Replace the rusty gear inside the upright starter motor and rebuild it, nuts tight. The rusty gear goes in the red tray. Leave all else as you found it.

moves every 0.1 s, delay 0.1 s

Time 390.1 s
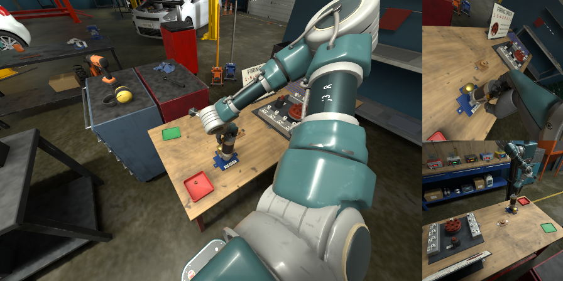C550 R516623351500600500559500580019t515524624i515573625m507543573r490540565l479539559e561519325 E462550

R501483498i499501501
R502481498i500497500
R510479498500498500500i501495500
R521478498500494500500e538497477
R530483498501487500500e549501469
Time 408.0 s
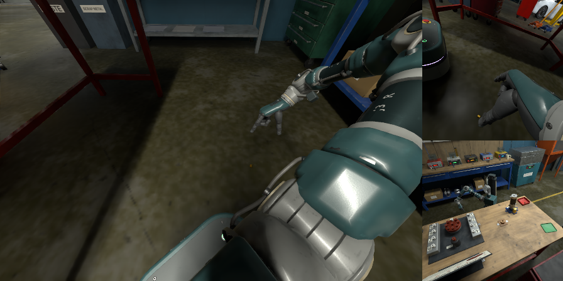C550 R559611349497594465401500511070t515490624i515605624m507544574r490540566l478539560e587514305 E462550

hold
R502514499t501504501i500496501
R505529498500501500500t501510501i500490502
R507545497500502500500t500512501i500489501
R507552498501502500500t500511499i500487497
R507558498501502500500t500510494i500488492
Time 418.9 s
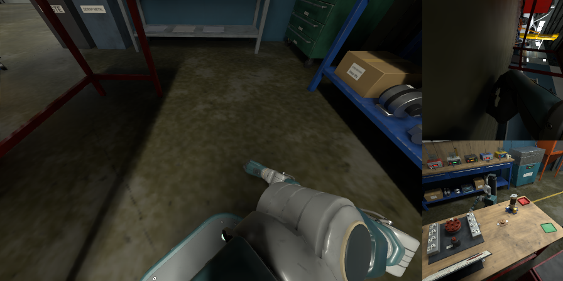C550 R559687353514562577402500518002t517534606i518557608m506543568r490542560l479541554e601604254 E462550

Rt501502500i501497499m500500499
Rt501500500i501500500m500499501r500500501l500500501
Rt500499500i500501500r500500501l500500501
Rt500498500i500502500
Rt500497500i499503500
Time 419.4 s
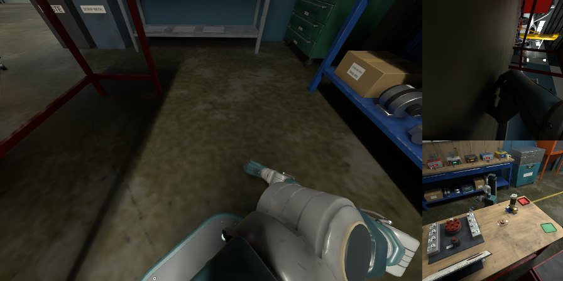C550 R559687353514562577402500518003t518533606i519557608m506543568r490542560l478540555e601604254 E462550

Rt500496500i499504500
Rt499491501i498513500m500500502r500500502l500500501
Rt499488501i498515500r500499503l501499503
Rt499489500i498514499m500500505r500498503l501498503
Rt500492500i500503500m500500505r500499503l501499503
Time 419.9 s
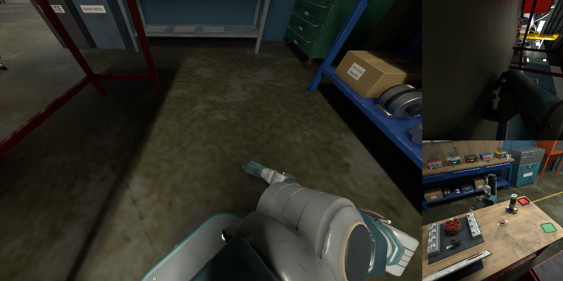C550 R559688353514562577402500518020t516522607i517571608m506543569r490541563l479540557e601604254 E462550

R500498500t500496499i500498500l500500502
R500495500t501501500r500500502
R500492500t500504500i500498500l500500501
R500489500t500506500i500499500
R500487500498499500500
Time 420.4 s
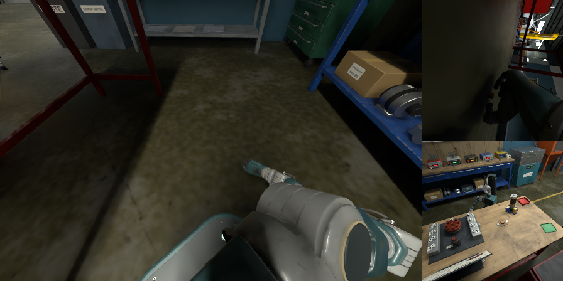C550 R559686353514562577402500518022t517520606i517571607m506543574r490540566l479539559e601603254 E462550

R500486501494498501500
R499486502487497502500
R500486501480496503500
R500487501477495503500
R500491500480496503500
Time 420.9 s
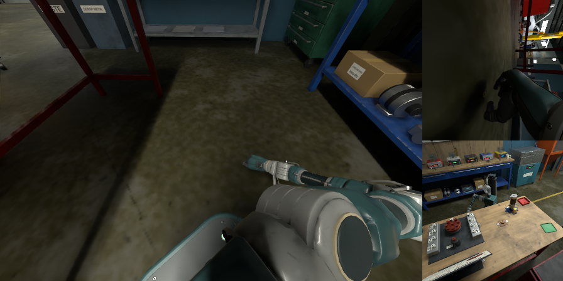C550 R560679352509576564401500514018t517523606i517570607m506543574r490540566l479539559e609587267 E462550

R499493500483497502500
R499494499485497502500e493473534
R499493499484496502500e494485521
R502494498483496501500e496496510
R503493498482497500500e495495512
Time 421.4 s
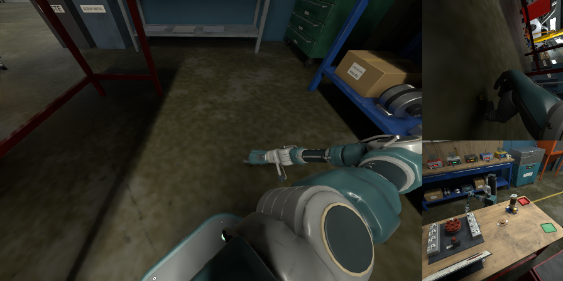C550 R560677351502592539400499507018t517523606i517570607m506543574r490540566l479539559e608568289 E462550

R504494498481497500500e491493520
R504494497478496500500e487492526
R504496497478496500500e485498527
R504501498483497500500e486505522
R504504500490498500500e490509514
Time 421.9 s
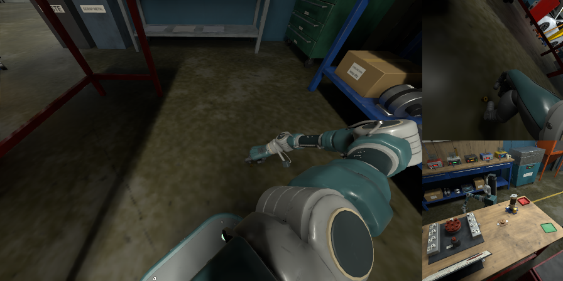C550 R562675348500600506400500500018t517523606i517570607m506543574r490540566l479539559e603565298 E462550

Re495506506
hold
hold
R500500499500500500500
hold
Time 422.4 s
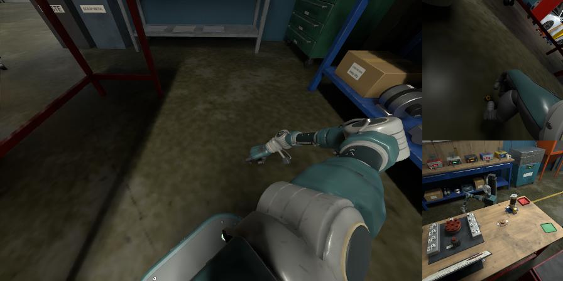C550 R562677348500600500400500499018t517523606i517570607m506543574r490540566l479539559e601567302 E462550

hold
hold
hold
R500498499
hold
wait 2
